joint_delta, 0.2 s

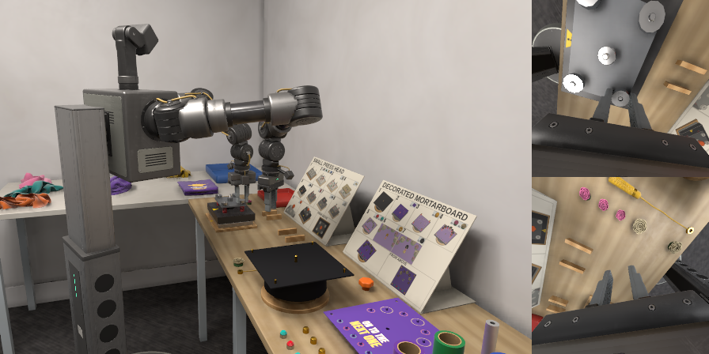R joints 102 42 -119 124 -68 -3 61, 428 -287 166, 0 0 -100, -95 -31 0, 29. L joints 96 -8 -123 81 -58 11 73, 510 -14 114, 0 0 -100, 96 -29 0, 28. Torso joints 825. Base. Camera -514 -1321 611, 64 73 -23, 75 -66 1

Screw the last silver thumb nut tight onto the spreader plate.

R500500500499500500500500 L514492473506529514220493 B500500500
